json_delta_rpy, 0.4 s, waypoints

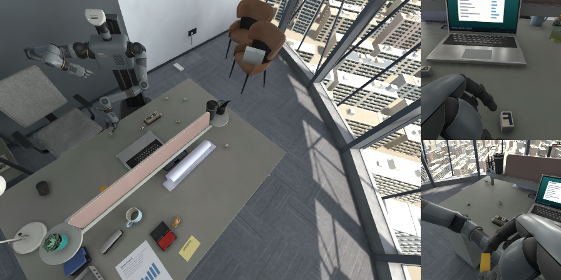R 372 -121 380, -57 24 -79, 56 82 -15, 12, tips 17 27 124, 25 65 125, 6 45 64, -14 43 57. L 652 -67 51, 42 -41 -81, -54 -83 14, 26, tips 17 -17 123, 26 -75 125, 6 -44 75, -13 -40 66. Base. Camera 1590 454 1358, -48 18 -86, 19 98 10

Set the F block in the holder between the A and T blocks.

{"right": {"position": {"x": 0.2, "y": 0.1, "z": 0.1}, "grip": 0.00, "thumb": {"thumb_x": 3.4, "thumb_y": 16.8, "thumb_z": -4.7}, "index": {"index_x": -1.5, "index_y": -16.0, "index_z": -5.4}, "middle": {"middle_x": 0.0, "middle_y": 0.0, "middle_z": -0.1}, "ring": {"ring_x": 0.1, "ring_y": 0.1, "ring_z": 0.0}}, "left": {"position": {"x": 27.7, "y": -5.3, "z": -15.9}, "grip": 0.21, "thumb": {"thumb_x": -0.6, "thumb_y": -1.6, "thumb_z": 0.5}, "index": {"index_x": -0.3, "index_y": 1.2, "index_z": 0.5}, "middle": {"middle_x": 0.0, "middle_y": 0.0, "middle_z": 0.1}, "ring": {"ring_x": 0.0, "ring_y": 0.0, "ring_z": 0.7}}, "base": {"forward": 0.2, "left": 0.0, "turn_left": 0.0}}
